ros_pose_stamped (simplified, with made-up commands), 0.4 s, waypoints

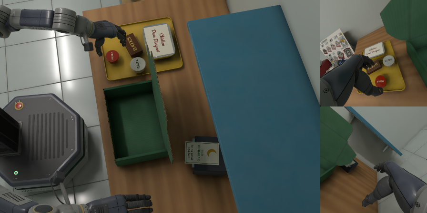R 544 -479 256, 41 5 -91, 91 9 41, 96, tips 15 -12 123, 21 106 124, 4 106 125, -13 107 122, -28 104 102. L 508 97 113, 5 -10 -99, -92 -40 0, 76, tips 15 -1 124, 21 -93 126, 4 -92 125, -12 -93 122, -27 -94 107. Base. Camera 627 -585 1258, 3 36 -93, 100 -10 -1
right_pose: {position: {x: 0.5444, y: -0.4791, z: 0.2555}, orientation: {x: 0.654, y: 0.727, z: 0.157, w: 0.138}}
right_gripper: {position: 0.0960}
right_thumb: {thumb_x: 0.0149, thumb_y: -0.0121, thumb_z: 0.1231}
right_index: {index_x: 0.0211, index_y: 0.1057, index_z: 0.1242}
right_middle: {middle_x: 0.0039, middle_y: 0.1064, middle_z: 0.1253}
right_ring: {ring_x: -0.0126, ring_y: 0.1067, ring_z: 0.1216}
right_little: {little_x: -0.0282, little_y: 0.1044, little_z: 0.1022}
left_pose: {position: {x: 0.5083, y: 0.0965, z: 0.1127}, orientation: {x: 0.835, y: -0.547, z: 0.047, w: 0.030}}
left_gripper: {position: 0.0763}
left_thumb: {thumb_x: 0.0151, thumb_y: -0.0011, thumb_z: 0.1243}
left_index: {index_x: 0.0210, index_y: -0.0926, index_z: 0.1257}
left_middle: {middle_x: 0.0041, middle_y: -0.0923, middle_z: 0.1253}
left_ring: {ring_x: -0.0124, ring_y: -0.0931, ring_z: 0.1216}
left_little: {little_x: -0.0274, little_y: -0.0938, little_z: 0.1071}
base: {forward: 0.0000, left: 0.0000, turn_left: 0.000}

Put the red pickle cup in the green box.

right_pose: {position: {x: 0.5470, y: -0.4816, z: 0.2559}, orientation: {x: 0.653, y: 0.726, z: 0.159, w: 0.146}}
right_thumb: {thumb_x: 0.0149, thumb_y: -0.0120, thumb_z: 0.1231}
right_index: {index_x: 0.0211, index_y: 0.1056, index_z: 0.1243}
left_pose: {position: {x: 0.5027, y: 0.1080, z: 0.0927}, orientation: {x: 0.846, y: -0.529, z: 0.051, w: 0.032}}
left_thumb: {thumb_x: 0.0152, thumb_y: -0.0008, thumb_z: 0.1242}
left_index: {index_x: 0.0210, index_y: -0.0926, index_z: 0.1256}
left_middle: {middle_x: 0.0041, middle_y: -0.0920, middle_z: 0.1253}
left_ring: {ring_x: -0.0125, ring_y: -0.0931, ring_z: 0.1217}
left_little: {little_x: -0.0272, little_y: -0.0940, little_z: 0.1071}
